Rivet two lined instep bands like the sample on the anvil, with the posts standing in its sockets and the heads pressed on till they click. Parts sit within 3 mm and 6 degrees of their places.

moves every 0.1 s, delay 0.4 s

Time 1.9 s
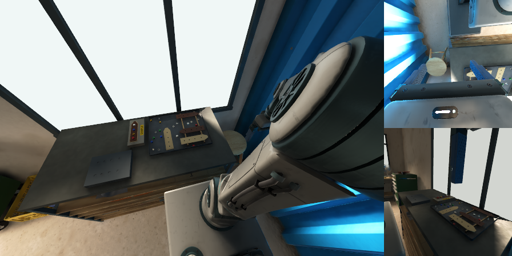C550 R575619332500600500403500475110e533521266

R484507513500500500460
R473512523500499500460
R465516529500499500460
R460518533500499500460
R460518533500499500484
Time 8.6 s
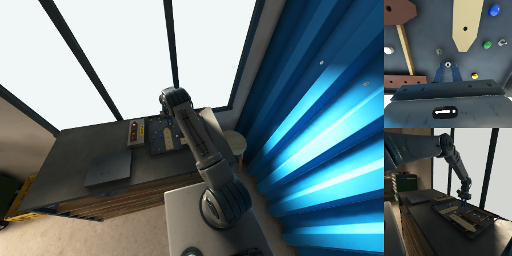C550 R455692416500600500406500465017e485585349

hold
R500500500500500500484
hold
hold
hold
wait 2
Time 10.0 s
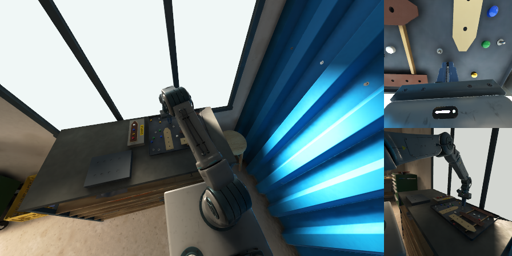C550 R456691416500600500406500465005e486583349

R463494459500499500500
R463499459
R463499459500499500500
R463500459
R463500459499499500500
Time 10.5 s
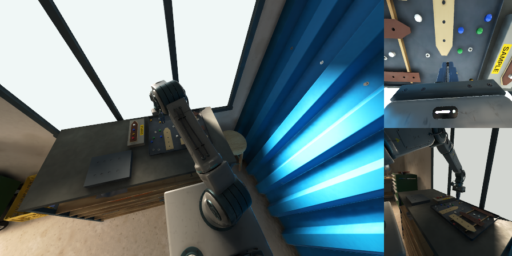C550 R444677404500600500407500464005e480571339

R463500459
R463500459500499500500
R463500459500499500500
R462500459
R462500459500499500500
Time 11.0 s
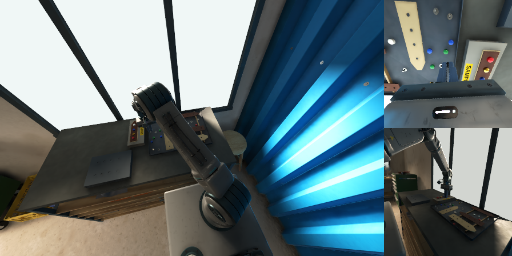C550 R425677383500600500407500462005e470566327

R463500459
R463500458
R463500458500499501500
R462500459
R463499460
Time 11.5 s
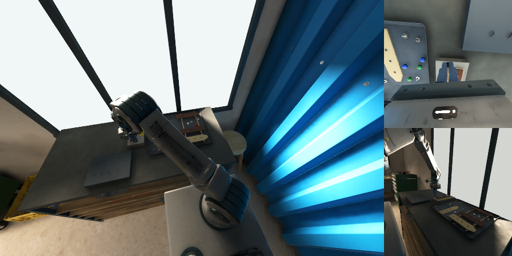C550 R406677361500600500408500461005e460566315

R463500459499499500500
R462500458
R462500458500499500500
R463500459
R467503463500499500500
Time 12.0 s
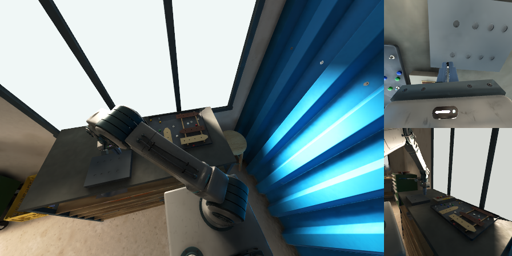C550 R389677342499600500408500460005e452570303

R470505468
R477507476
R485508483
R493507492
R497506497
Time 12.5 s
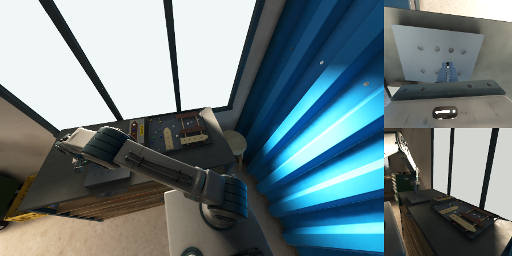C550 R368677318500600500409500458005e443580292

hold
hold
R501500500
hold
R501501500
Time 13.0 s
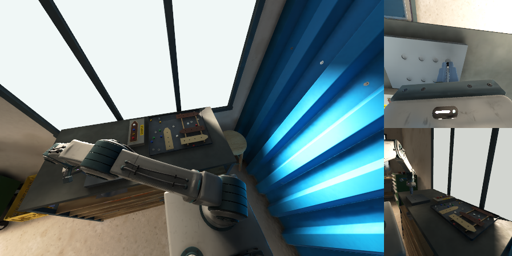C550 R361680311500600500409500458005e439588289

R501505501
R501509500
R501510500
R500508500
R500506500
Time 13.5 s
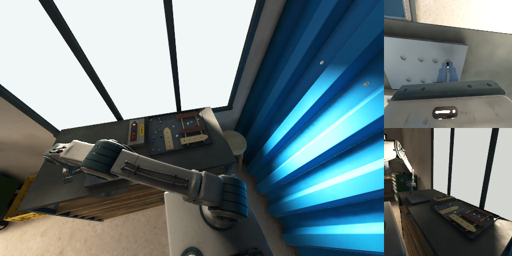C550 R361681311500600500409500458005e439588289

R500504500
R500503500
R500503500
hold
hold
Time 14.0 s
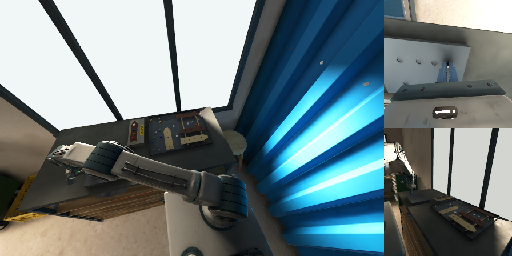C550 R361686311500600500409500458005e439590289

R501501500500499500510
hold
hold
R500499501
R500496501
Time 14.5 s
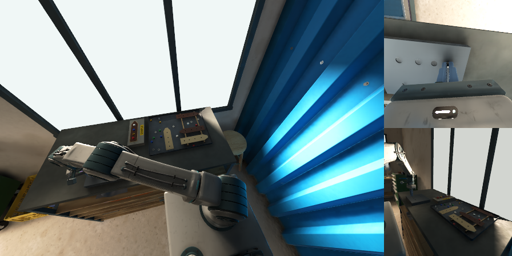C550 R361686311500600500409500458008e438591289

R500490500
R505483504
R513478512
R524480523
R533485532
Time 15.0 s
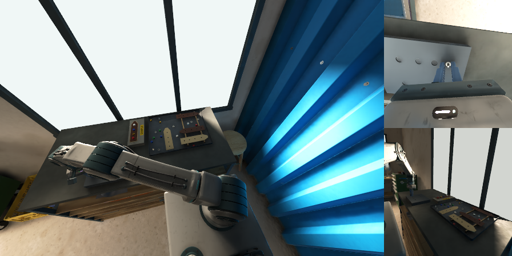C550 R362686311500600500410500457015e439591289

R540492538
R542496539e517474516
R542499539e517479516
R541500539e517482519
R541500540e518485522
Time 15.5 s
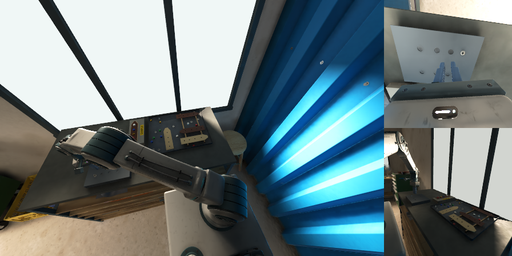C550 R370678319500600500410500457015e444579293

R541499540e519486522
R541500539
R542500539
R542500539
R542500539
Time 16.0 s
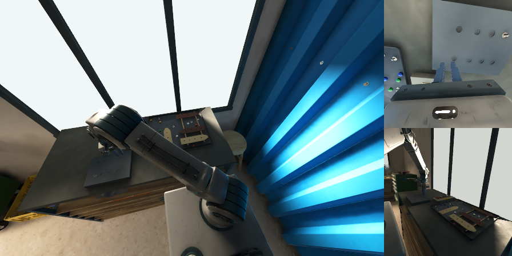C550 R391677340500600499410499457015e453568303

R541500540
R541499540
R541499540
R542500540
R543500539
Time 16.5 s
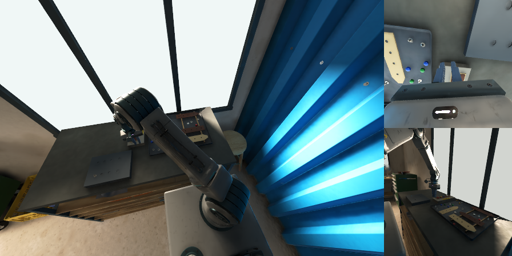C550 R414677362500600499410499457015e463563315

R542500539
R541500539
R541500539
R541502539
R541506539
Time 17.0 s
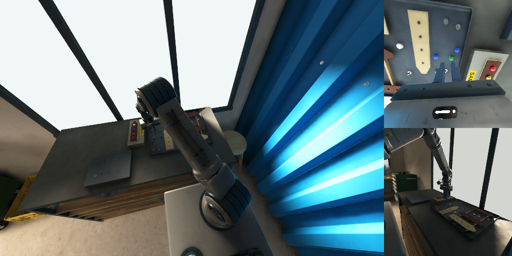C550 R435677383500600499410499457015e474562327

R537513535
R529521528
R519525518
R508525508501499500500
R502520502
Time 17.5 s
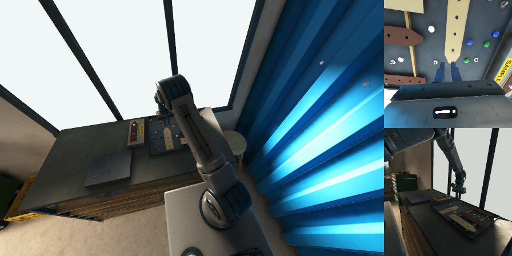C550 R456678403500600499410499457015e485565339

R499515500
R499510500
R500507500
hold
hold
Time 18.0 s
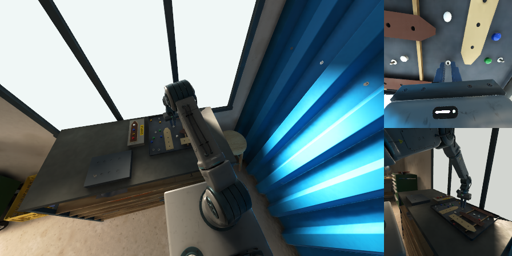C550 R463690410500600500410500457015e489574347

hold
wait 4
R500500500500500500485
hold
hold
hold
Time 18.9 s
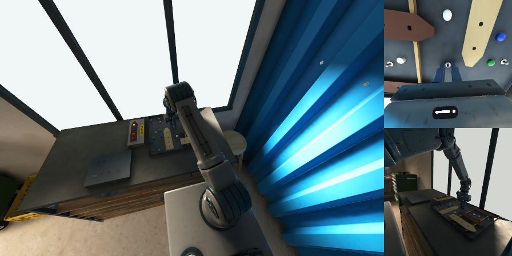C550 R463692410500600500410500457015e488576347

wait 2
R500493499
R499485498
R494475494
R488470488
R477470477
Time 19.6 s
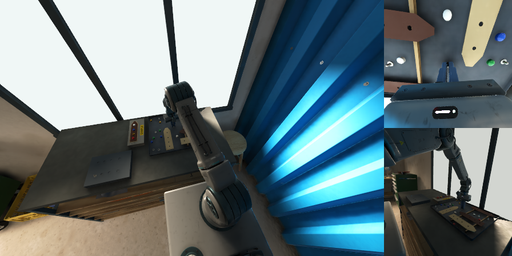C550 R463692409500600500410500457005e488576347

R469476467
R462486461
R460494460
R460499459
R460500459
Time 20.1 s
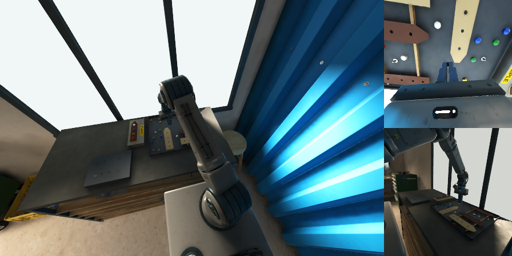C550 R458680404500600500410500457005e487567341

R460500459
R460500459
R460500459
R460500458500499500500
R460500459
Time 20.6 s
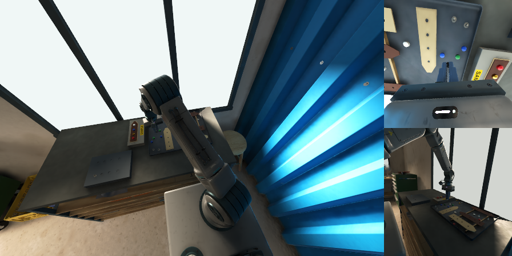C550 R436677382500600500410500457005e477561329

R460500459e478504474
R459500459e478505474
R459500458e479507475
R460500459e481508476
R460500459
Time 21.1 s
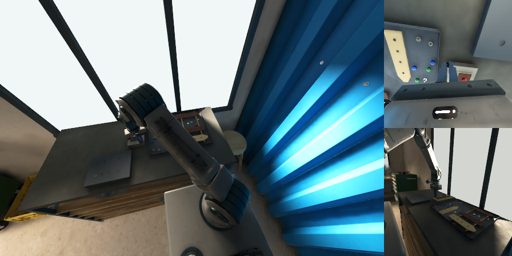C550 R415677360500600500410500456005e466560317

R460499459
R460500458
R460501458500499501500
R460502459
R463506463
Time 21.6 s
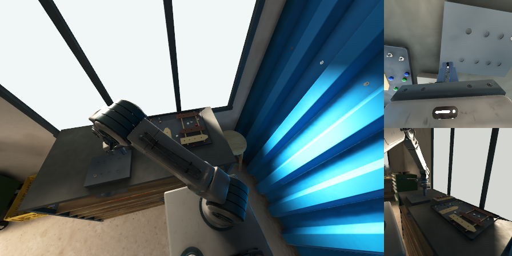C550 R395676339500600500410500456005e456564303

R469510468
R478514478
R486514486
R494512494
R498508498
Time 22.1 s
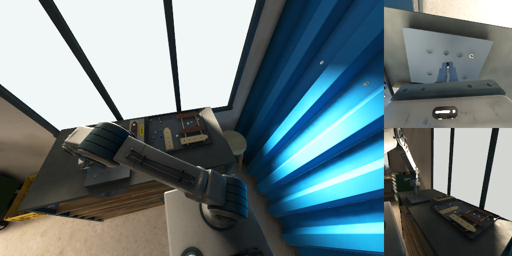C550 R375678318500600500411500455005e447573292

hold
hold
hold
hold
hold
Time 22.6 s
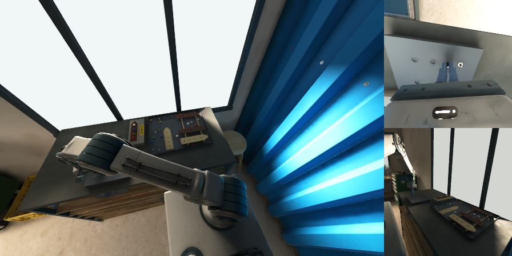C550 R370684313500600500411500455005e442580289

R500502499
R501504499
R501504499
R501503500
R500503500
R500503500
R500503500
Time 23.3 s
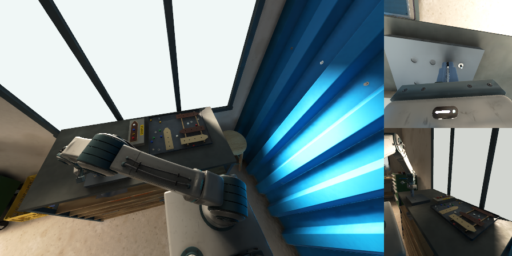C550 R370685313499600500411500455005e442581289

hold
hold
R500501500500500499510
hold
hold
hold
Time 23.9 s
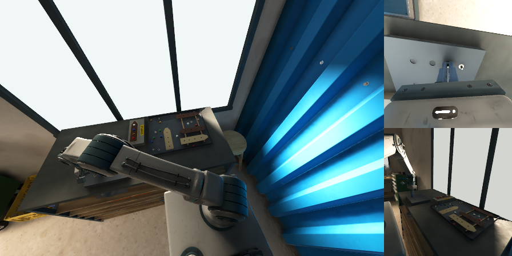C550 R370686313499600500411500455005e442581289

R500496500
R500490501
R506483504
R516478510
R528479517500499500500
R539485524
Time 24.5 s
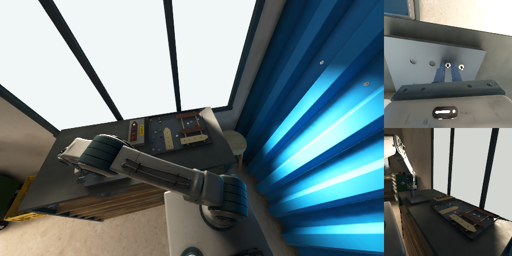C550 R370686312500600500411501455015e442582289

R547492528499499500500
R550496529499499500500
R550499529
R549500528500499500500
R548500528500498499500
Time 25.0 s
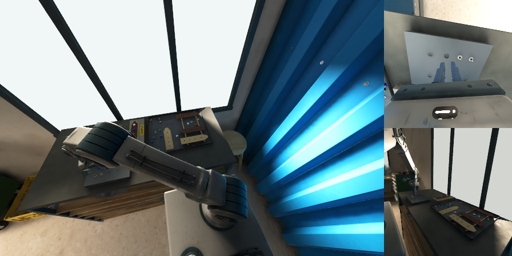C550 R380677319500600501411500454015e448570292

R548499529
R549500530
R550500530500499500500
R549501529
R548503529500499500500
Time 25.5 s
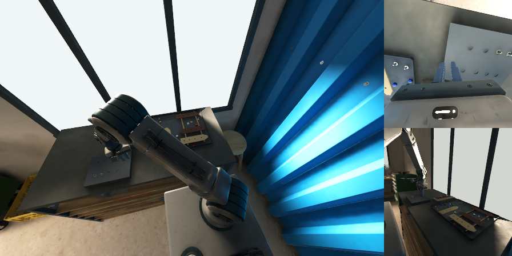C550 R405676334500600500412500452015e460557301

R545509526500499499500
R539516523
R529521517500499500500
R517522511500499500500
R508518505
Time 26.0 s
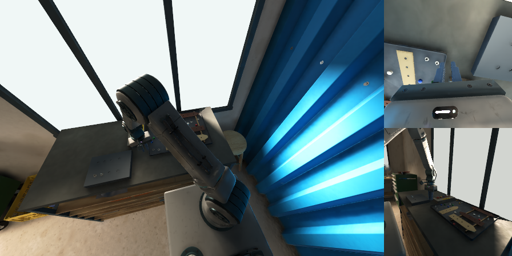C550 R430677349500600500413499451015e472551312

R502512501
R501506500
hold
hold
hold
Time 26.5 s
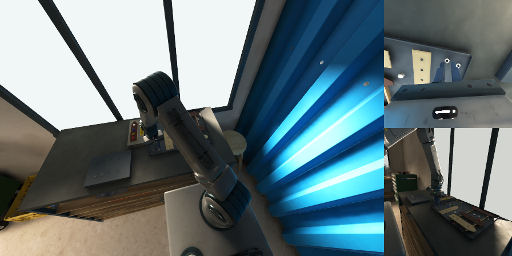C550 R443686357500600499414500449015e476555321

R501504500
R502508500
R502510500
R501507500
R500505500
hold
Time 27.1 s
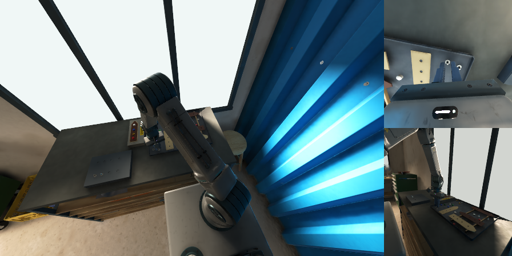C550 R443688357500600500414500450015e475556322

R500501500
hold
hold
R500500500500500500485
hold
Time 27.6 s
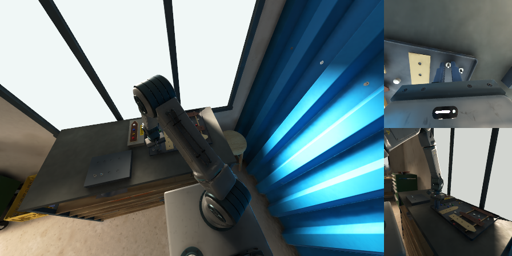C550 R444692357500600500414500450015e474558323

hold
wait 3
R500494499
R499486499
R495477496
R489472492e500484480
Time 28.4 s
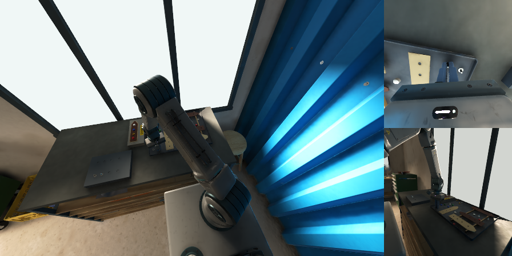C550 R444692357500600500414500450005e474558323

R477471485e495485475
R467475479
R461484474
R458493473
R456498472
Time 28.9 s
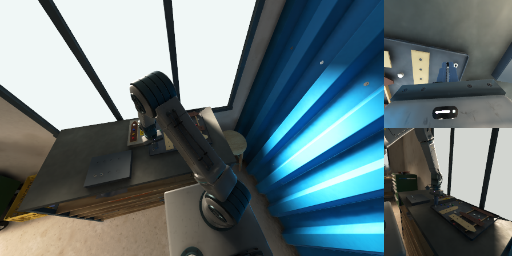C550 R441684356500600500414500450005e475553318

R456500472
R456500471
R457500472
R457500472
R457500472
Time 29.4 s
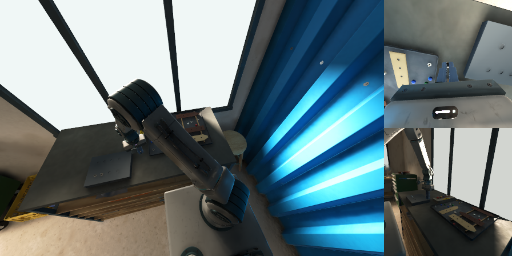C550 R420676341501600500414500450005e468552307

R456501471
R457503472
R461507475
R467511479
R477513485
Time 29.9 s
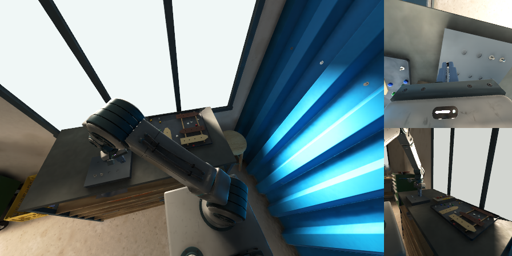C550 R400677328501600500414500450005e457559298

R486514490
R494511496
R497507499
R500503500
hold
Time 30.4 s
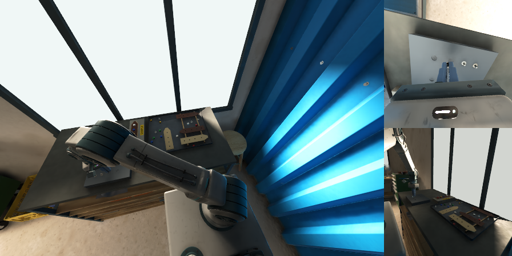C550 R381681316501600500414500450005e448570291

hold
hold
R500502500
R500504500
R500505499
R501504500
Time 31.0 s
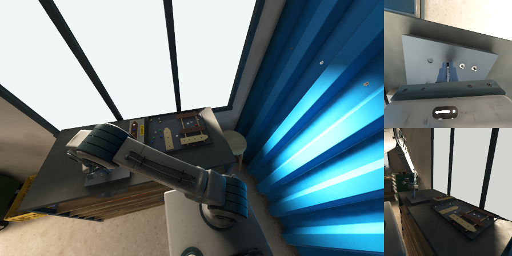C550 R380684315500600500414500450005e446573291

R501503500
R501503500
hold
hold
R500501500500499500510
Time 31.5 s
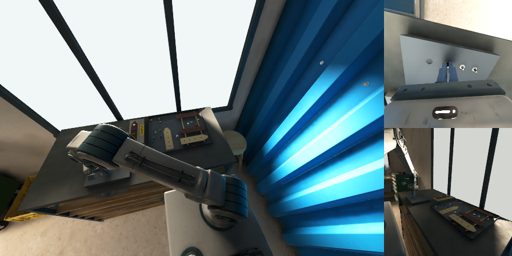C550 R380686315500600500414500450005e446574291

hold
hold
hold
R500498500
R500493500
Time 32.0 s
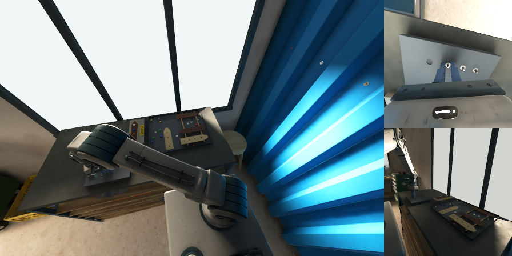C550 R380687315500600500414500449015e445574291

R502487502
R510481507500501500500
R519478515
R531481524500502500500
R539488530500503500500
R544495533
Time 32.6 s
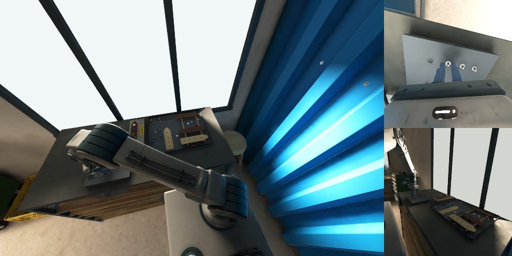C550 R380683315500600500414500449015e446573291

R545498534500502500500
R545500534500503499500
R544500534500503499500
R544500534500502500500
R544500534500502500500
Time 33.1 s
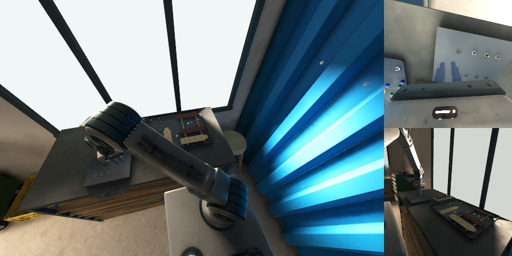C550 R398677329500600500412500452015e456561297

R544503534500503500500
R542509532
R535518527500502500500
R526524520
R514526511
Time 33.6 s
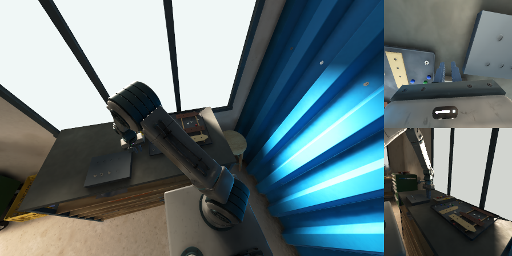C550 R420677347500600500410500456015e466554308

R505523504
R501517500
R500512500
R500508500
R500504500
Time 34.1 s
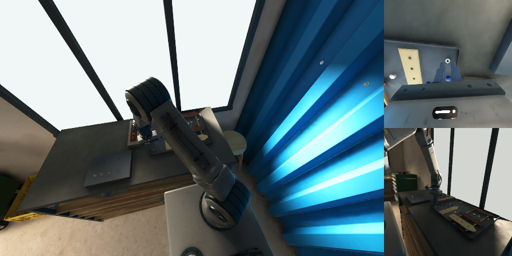C550 R434687357500600499409500458015e471557318

R500502500
hold
hold
hold
R500499500500501500485
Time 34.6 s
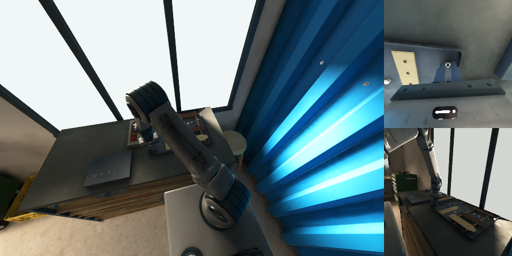C550 R434692357500600500409500458015e469561321

hold
hold
hold
hold
hold
R501494500
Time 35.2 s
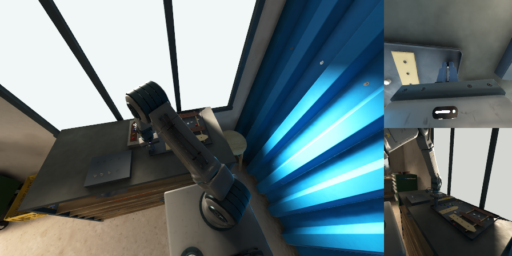C550 R434692357500600500409500459005e469561321

R500486499
R495476495e502486485
R489471490
R478471480
R469475472500499499500
R463485466
R460493464
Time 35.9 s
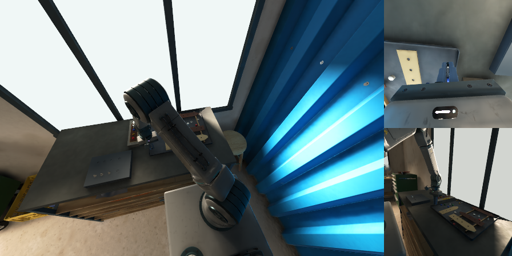C550 R433685356500600500409500459005e470558318

R460499463
R460500463500500501500
R460502464
R461502465
R464506467
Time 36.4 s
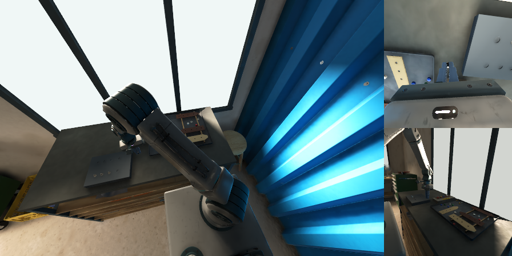C550 R416676341501600500409501458005e465554305

R469510471
R478514480
R486514488
R494512495
R498507498
